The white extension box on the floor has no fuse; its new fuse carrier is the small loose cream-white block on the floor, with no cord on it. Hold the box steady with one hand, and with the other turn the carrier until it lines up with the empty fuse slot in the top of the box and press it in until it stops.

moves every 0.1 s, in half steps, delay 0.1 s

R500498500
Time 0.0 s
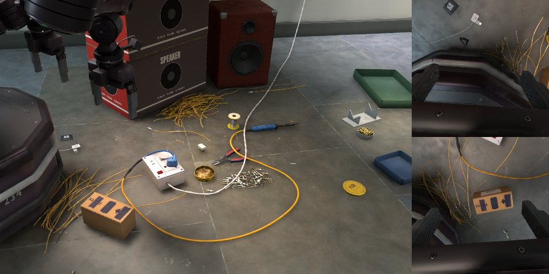C534 R445623460500600500584500446110e450535390 L387623508500600500584500446110e303599499

hold
Re496512498 L500498500
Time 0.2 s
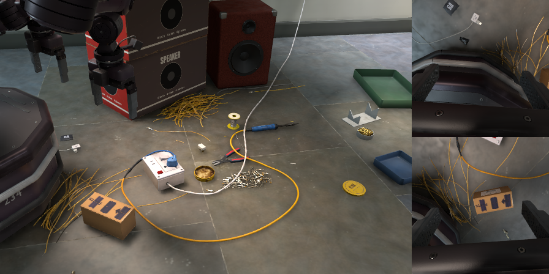C534 R445623460500600500584500446110e450535390 L387623508500600500584500446110e303599499

Re493520497
R500498500500500500460e493520497 L500498500501500498460
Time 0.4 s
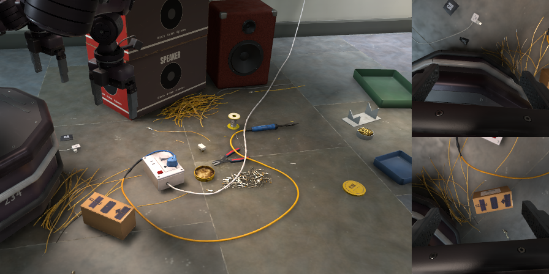C534 R445623460500600500584500446110e449536390 L387623508500600500584500446110e303599499

R506502507503496499460e497508497 L508500501502504494460
R514506517510492498460e493504495 L519502502504512491460
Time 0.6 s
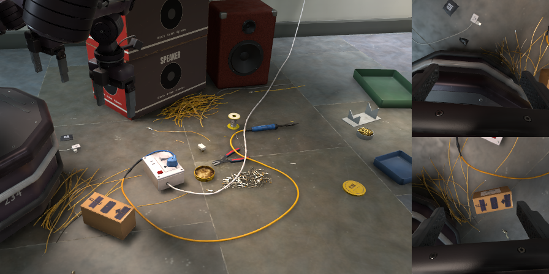C534 R445623460500600500585500447089e448538389 L387623508501600500584500446110e303598499

R527508527514486497461 L533502504506518485500
R536510537519482497500 L546502505509524480460
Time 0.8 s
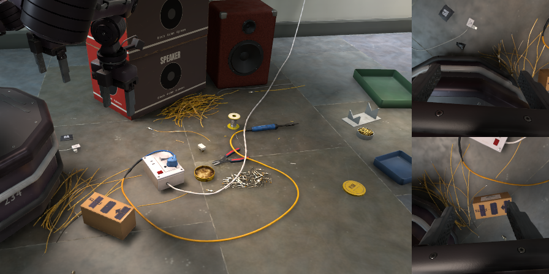C534 R448624462500600504587502450070e448538389 L390623508505600502581497441097e303599499

R540510544521478496500 L553504503510528478460
R540510544523478497500e484522491 L553504503510528476460
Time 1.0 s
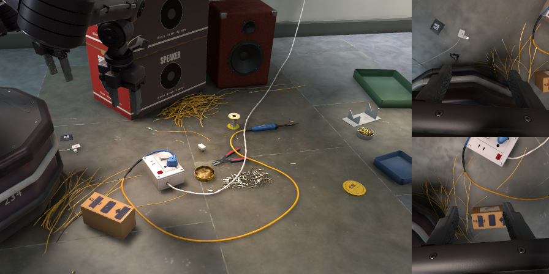C534 R452625467501599512590505457052e447540388 L396624509513599505574493433068e303599500

R540510544523478497500e487522494 L553502503510528476460
R540510544521478496500 L552504505510528476460
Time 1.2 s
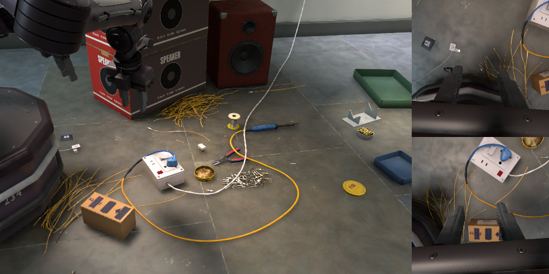C534 R457627472500598520594507466043e445542387 L402624509522597507566490426039e304598500

R542510544520478498500 L552502505510528476468
R544510545520478498500 L551502503510528476500
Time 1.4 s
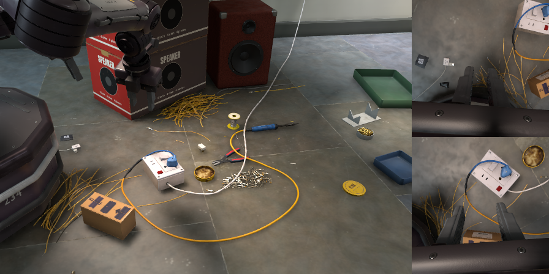C534 R461628477499596528596508475043e445543387 L408625509531595507557488418011e304598501

R543510547517476496500 L551502503510526476500
R540508548514474497500 L551502503510526476500
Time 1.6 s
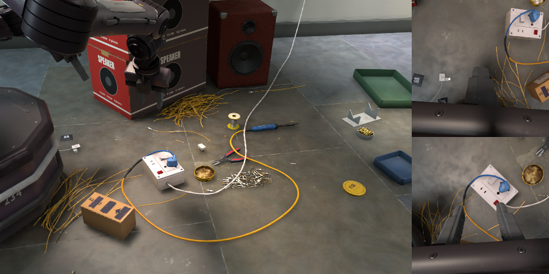C534 R466630482497594535598509484043e447542389 L414625510540591507546487412000e304598501

R537504540511478496500 L543502501509522480500
R532502527508482497500 L532498501507518483500
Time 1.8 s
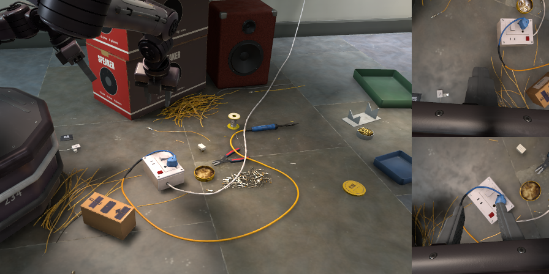C534 R471631487494592538599509494043e452538394 L419626510548587506537487408000e305598502

R526502525505484498500 L526498500506516487500
R526504526503484497500 L528500501506514487500
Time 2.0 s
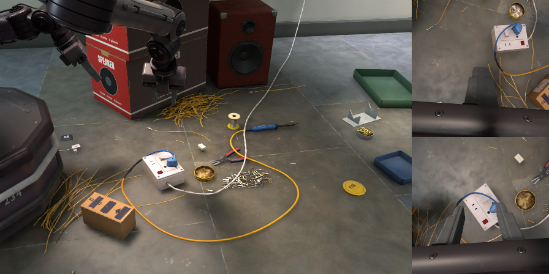C534 R474631490493591540600508501043e454537397 L423626510553584505530487405000e305598503

R531504533503480497500 L537500501507518483500
R540504544502474496500 L546500500510526478500
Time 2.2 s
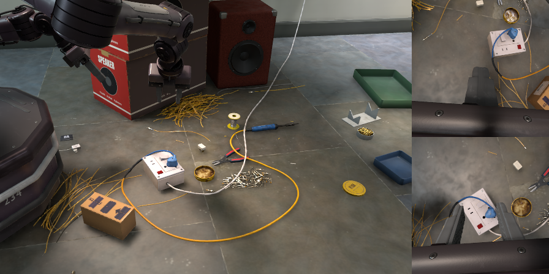C534 R477632493491591541599507508043e454543399 L426626510558582504524488404000e306598503

R544504550500470496500 L549500502510528476500
R544504550500470496500 L549500502510528476500
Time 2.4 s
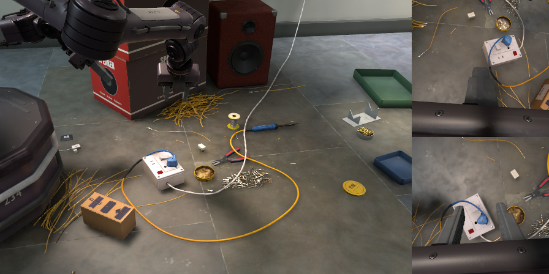C534 R482633498487591540598506518043e455551406 L432626510565576501512490401000e307598504

R543502547498470495500 L550500500510528476500
R543502547497470492500 L550500500510528476500
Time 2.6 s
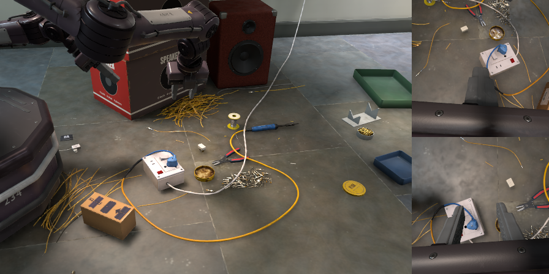C534 R487634503484591538595504530043e456556415 L437626510571570496501494400000e309597506

R545502548497470492500 L550500500510528478500
R544502545496472494500 L548498499510526478500
